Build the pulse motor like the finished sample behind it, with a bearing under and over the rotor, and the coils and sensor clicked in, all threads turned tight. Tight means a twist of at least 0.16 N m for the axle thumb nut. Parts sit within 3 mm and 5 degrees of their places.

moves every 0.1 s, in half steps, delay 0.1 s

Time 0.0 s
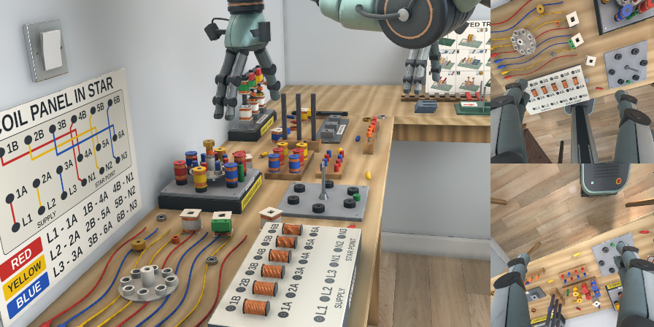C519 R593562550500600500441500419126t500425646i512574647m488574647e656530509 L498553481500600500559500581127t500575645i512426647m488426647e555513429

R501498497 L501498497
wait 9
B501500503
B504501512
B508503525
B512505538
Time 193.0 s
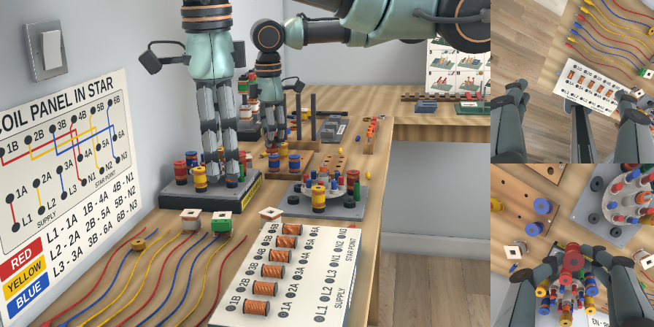C519 R508592552500600499526499403020t500481645i512519647m488517646e588527559 L487553415500600500486500599127t500575645i512426647m488426647e565513417

R535530404497526499500
R534538413498526501500
R529542428498524501500
R523536450500520500500
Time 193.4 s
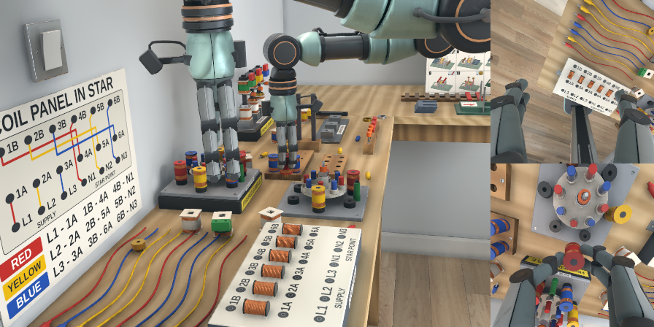C519 R515599533500600498507498400020t500481645i512519647m488517646e594534544 L487553415500600500487500599127t500575645i512426647m488426647e565513417

R515524473500512500500
R509514486500508500500
hold
R502500499
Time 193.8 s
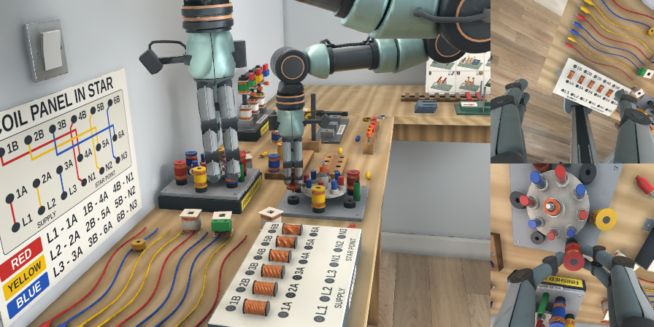C519 R518604527500600498498498400020t500481645i512519647m488517646e597536537 L487553415500600500487500599127t500575645i512426647m488426647e565513417

hold
hold
R503502501t500523489i500480492m500483493
R501508504498498501500t500536478i500469485m500472486
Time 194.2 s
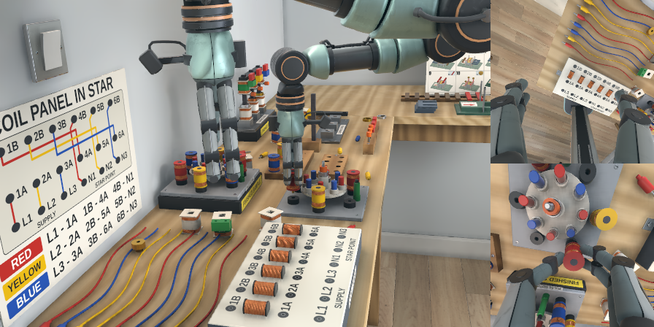C519 R518605527500600498498498400020t500481645i512519647m488517646e597536537 L487553415500600500487500599127t500575645i512426647m488426647e565513417

R501514502t500541472i500465481m500467482
R503518501500500500500t500540473i500464481m500468483
R502520499
R502520499t500539474
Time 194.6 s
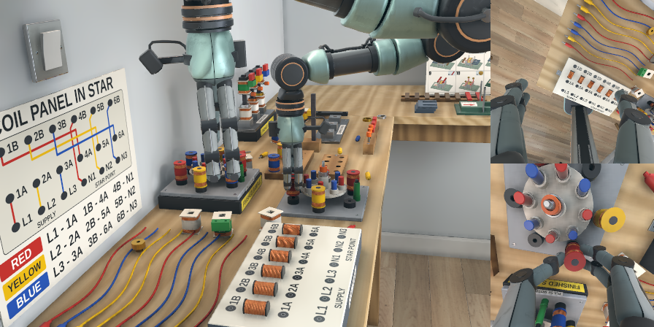C519 R518609528500600498498498400018t500483644i512519646m488517646e596536537 L487553415500600500486500599127t500575645i512426647m488426647e565513417

R502520499
R504522499
R504526499
R502530499t500539473i500465482
